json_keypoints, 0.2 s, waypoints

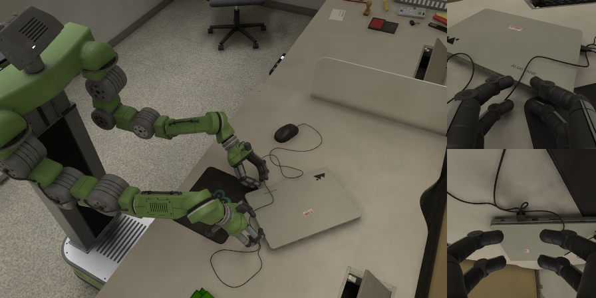R 773 7 73, 41 46 -79, -74 67 0, 42, tips 19 -28 131, 18 29 130, -18 28 131, -18 -28 131. L 698 200 35, 79 -23 -57, -28 -96 0, 20, tips 18 18 146, 18 -18 147, -18 -18 146, -18 18 147. Camera 1016 -528 1075, -36 57 -74, 87 48 -5
{"right": {"points": [723.2, -48.0, 167.4, 795.4, -13.5, 72.8, 749.6, 27.6, 72.8], "thumb": [18.5, -28.2, 130.8], "index": [18.4, 29.4, 130.4], "middle": [-18.4, 28.0, 130.7], "ring": [-18.4, -27.9, 130.5]}, "left": {"points": [604.0, 227.9, 104.2, 692.6, 181.2, 35.2, 703.9, 219.7, 35.3], "thumb": [18.4, 18.2, 146.4], "index": [18.4, -18.0, 146.8], "middle": [-18.4, -18.2, 146.3], "ring": [-18.4, 18.3, 146.7]}}

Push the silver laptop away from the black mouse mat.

{"right": {"points": [693.0, -82.6, 178.7, 764.1, -47.4, 83.8, 719.3, -7.5, 84.1], "thumb": [18.5, -27.9, 130.8], "index": [18.4, 28.2, 130.2], "middle": [-18.4, 28.1, 130.6], "ring": [-18.4, -28.4, 130.4]}, "left": {"points": [603.2, 227.6, 99.9, 691.8, 180.7, 30.9, 703.2, 219.6, 31.0], "index": [18.4, -18.5, 146.1], "middle": [-18.4, -18.3, 146.2], "ring": [-18.4, 17.9, 146.6]}}
